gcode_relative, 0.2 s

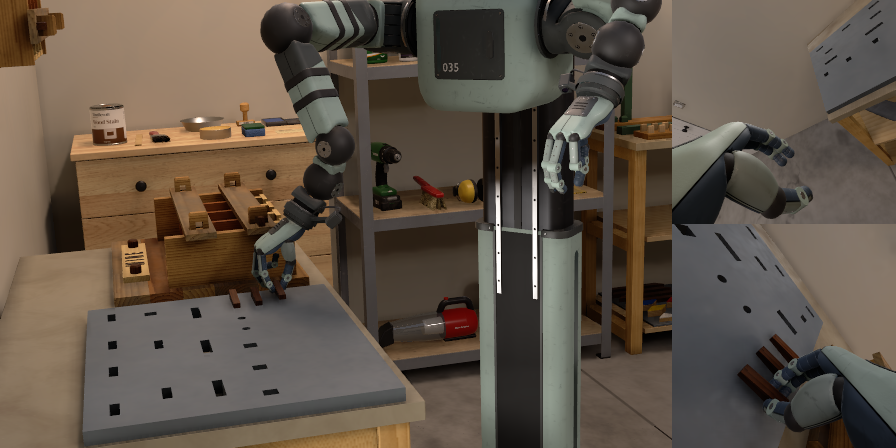R 464 -204 40, 0 0 -100, 77 -64 0, 7, tips 13 29 104, 21 48 105, 5 49 104, -9 34 54. L 473 348 269, 0 0 -100, -98 19 0, 35, tips 13 -16 104, 20 -63 105, 5 -63 105, -8 -34 55. Base. Camera 1725 906 540, -77 -59 -23, -60 80 -5

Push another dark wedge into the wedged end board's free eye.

T1 G91 G1 X-0.3 Y0.7 Z10.1 A0.0 B0.0 C0.0 S0.0
T2 G91 G1 X0.0 Y0.0 Z0.0 A0.0 B0.0 C0.0 S34.4
